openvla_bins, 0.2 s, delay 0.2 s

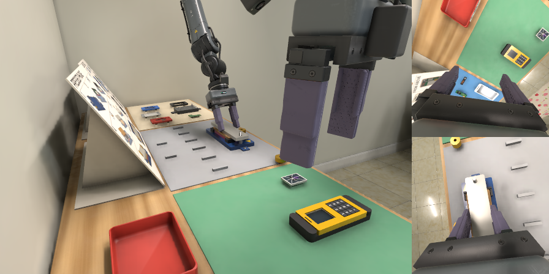R 76 -36 843, 23 96 -13, -92 18 -34, 45. L 118 -1 256, -1 94 35, 72 -24 65, 94. Base. Camera 311, -5 -93 -35

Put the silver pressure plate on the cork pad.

128 127 127 128 128 128 158 128 128 128 128 128 128 255 128 128 128
